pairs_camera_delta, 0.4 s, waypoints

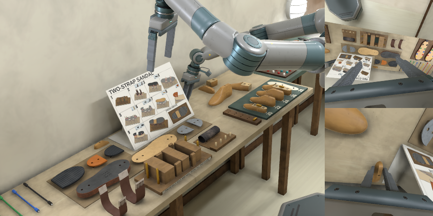R 117 -32 2207, -25 91 34, -52 17 -84, 34. L -10 -167 1445, -10 84 54, -44 45 -78, 128. Base. Camera 1001, -8 -89 -46

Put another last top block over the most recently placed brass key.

R: position x=+1 y=+0 z=+0 grip=-4 | L: position x=+0 y=+0 z=+0
